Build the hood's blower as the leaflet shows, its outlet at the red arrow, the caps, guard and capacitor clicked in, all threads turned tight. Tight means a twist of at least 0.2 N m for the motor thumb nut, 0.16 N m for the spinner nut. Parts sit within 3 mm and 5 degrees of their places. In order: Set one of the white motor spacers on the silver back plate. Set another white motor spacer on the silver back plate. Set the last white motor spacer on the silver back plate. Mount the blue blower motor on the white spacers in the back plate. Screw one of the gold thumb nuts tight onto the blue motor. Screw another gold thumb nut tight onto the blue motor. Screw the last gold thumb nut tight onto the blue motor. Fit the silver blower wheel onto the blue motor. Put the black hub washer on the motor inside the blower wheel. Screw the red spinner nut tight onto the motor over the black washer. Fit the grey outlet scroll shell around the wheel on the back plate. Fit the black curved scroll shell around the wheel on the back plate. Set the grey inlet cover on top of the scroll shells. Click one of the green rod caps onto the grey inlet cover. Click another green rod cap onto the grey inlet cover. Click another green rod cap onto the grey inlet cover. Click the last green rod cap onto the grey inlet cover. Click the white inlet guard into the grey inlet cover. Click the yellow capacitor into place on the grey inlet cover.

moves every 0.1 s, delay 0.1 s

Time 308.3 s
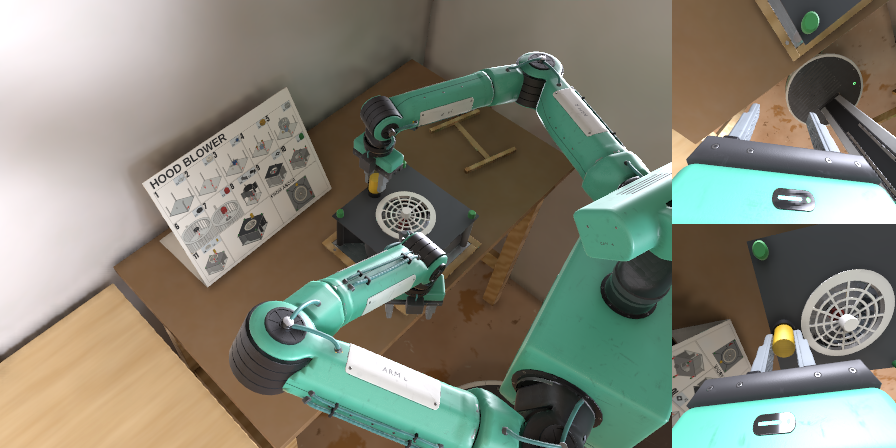C555 R524780480500600501570501429029e611728511 L536783396499600501600502497070e479689336

R501511499
R501506499
R501501499
R501496499
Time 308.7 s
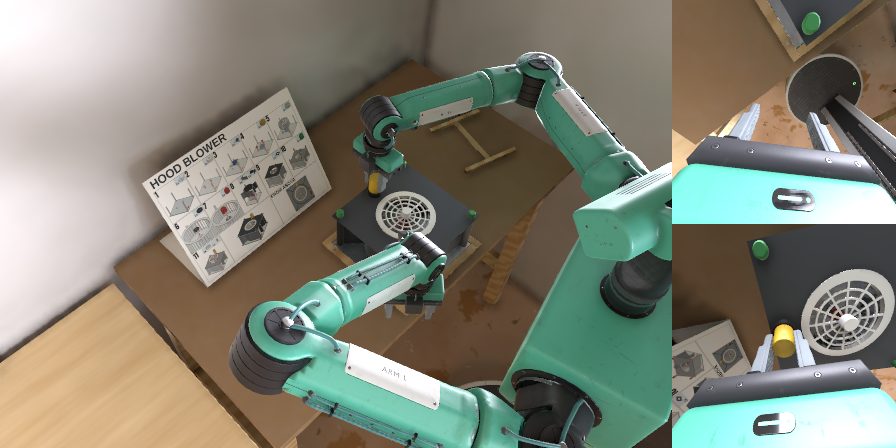C555 R524780480500600500570500429029e611728511 L536783396499600501600501497070e479689336

hold
hold
R501496498
hold
R501496498500500500510
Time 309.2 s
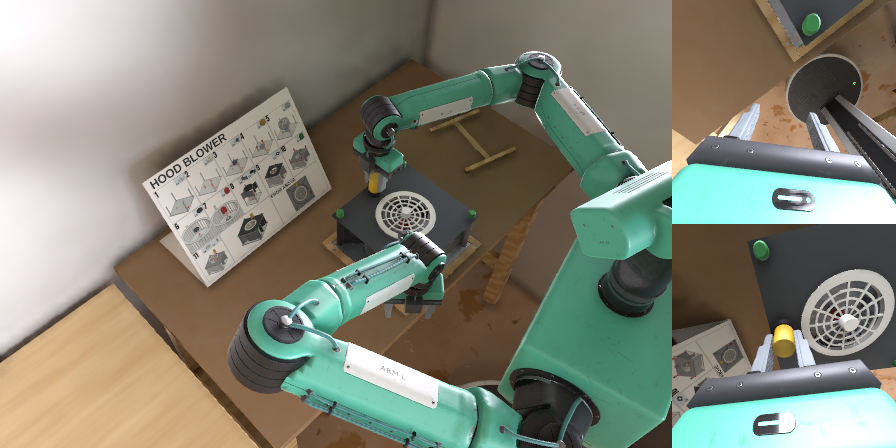C555 R524780480500600501570500429029e611728511 L536783396499600501600501497070e479689335

hold
hold
hold
hold
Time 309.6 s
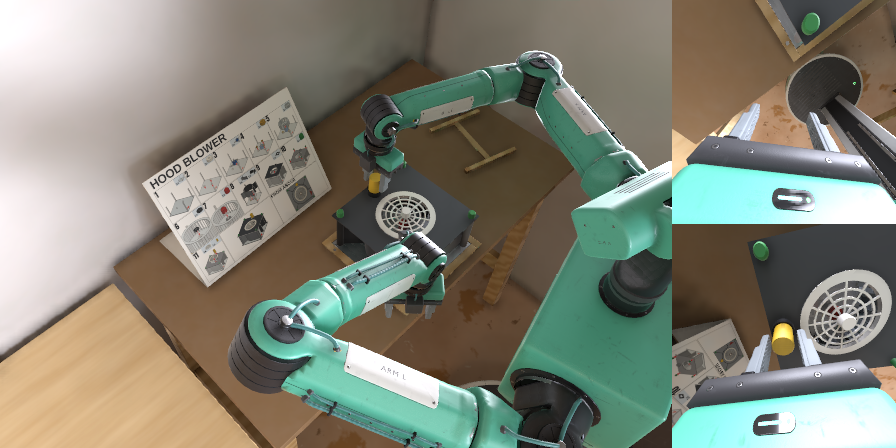C555 R524779480500600501570501429039e611728511 L536783396499600501600501497070e479689335

hold
R501499499
hold
hold
R500487499
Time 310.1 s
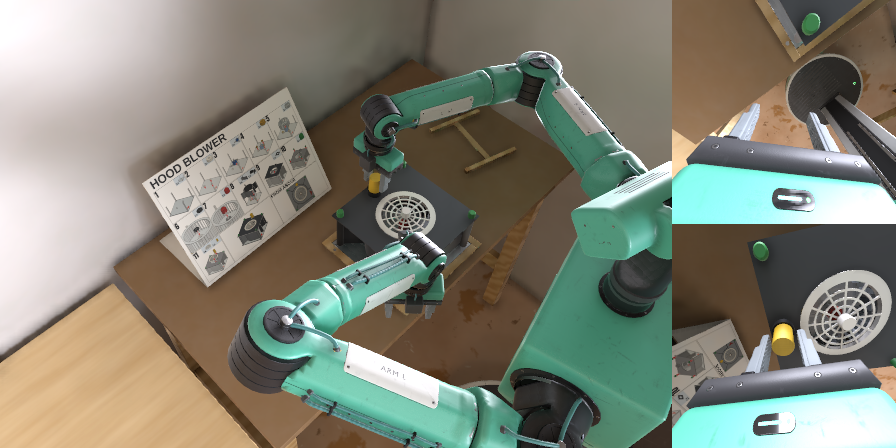C555 R524779480500600500570500429039e611728511 L536783396499600501600501497070e479689336

R501475499
R503470501
R508473505
R522483515
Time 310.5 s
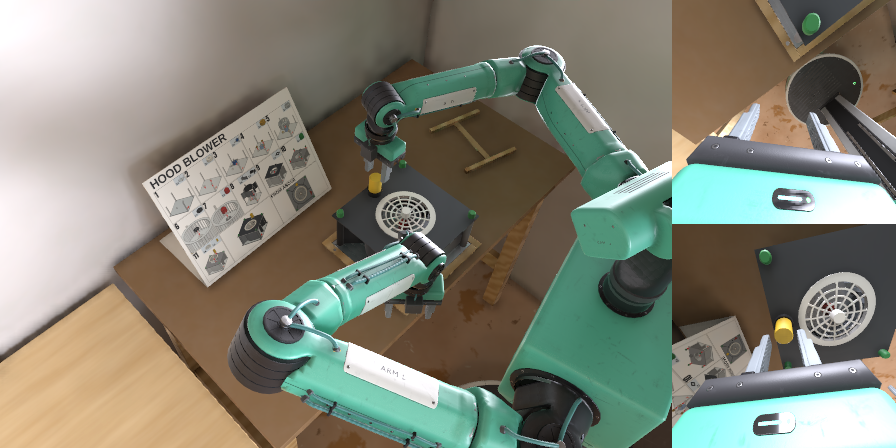C555 R525768481500600500570500429039e613723511 L536783396499600501600501497070e479689336

R535495525
R543503531e545500508
R544506532e549502507
R544508531e548503504
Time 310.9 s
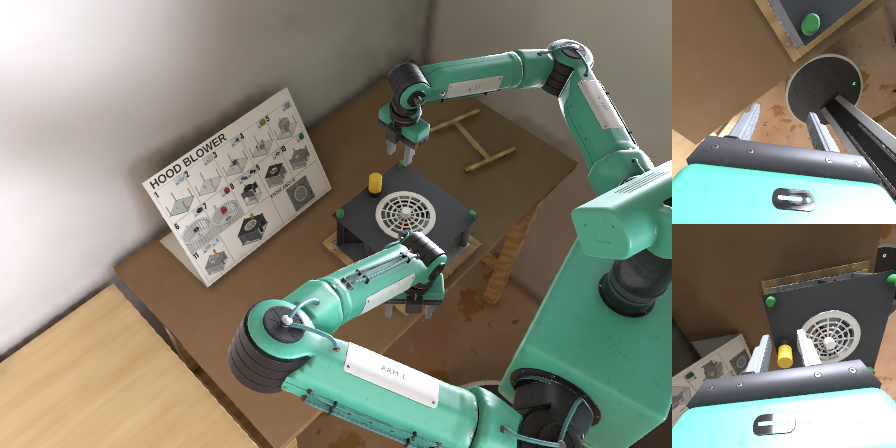C555 R540768492500600500570501429039e627723514 L536783396499600501600501497070e479689335

R543509531500500500511e548502501
R543509531
R543509531500500499510
R543508532
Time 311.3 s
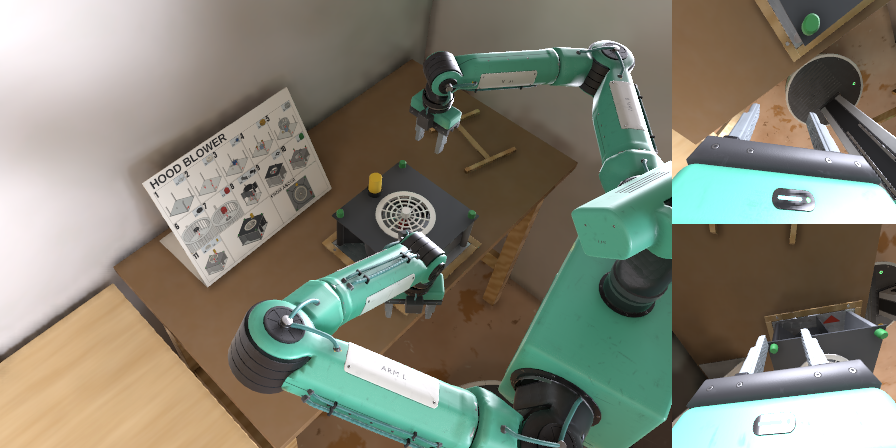C555 R559773506499600500570500429059e649724514 L536783396499600501600501497070e479689335

R543508531500500500510
R543509531
R543509531
R539507528
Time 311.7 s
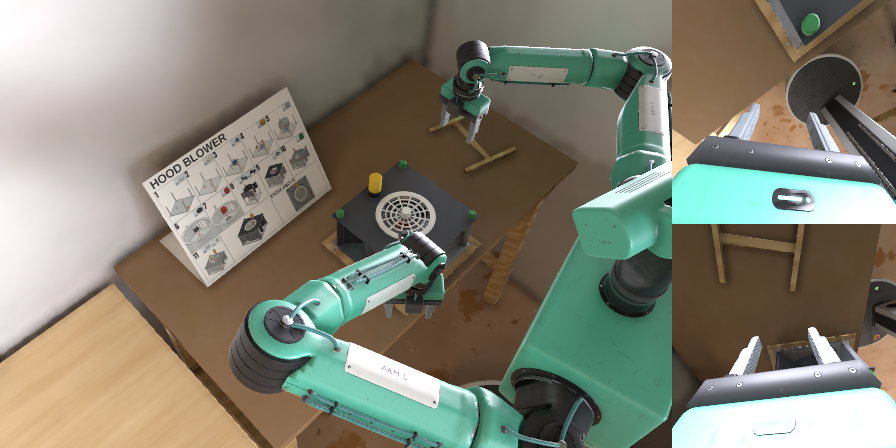C555 R579777520500600500570500429070e669725510 L536783396499600501600501497070e479689335

R533506524
R519503513
R507500504
hold
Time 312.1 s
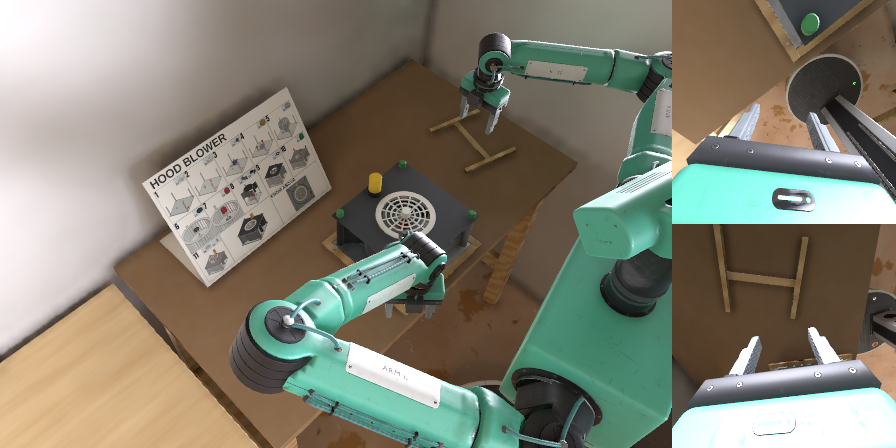C555 R590779529500600499570500429070e680725506 L536783396499600501600501497070e479689335

hold
R500499498
hold
R500499498
R499499498
hold
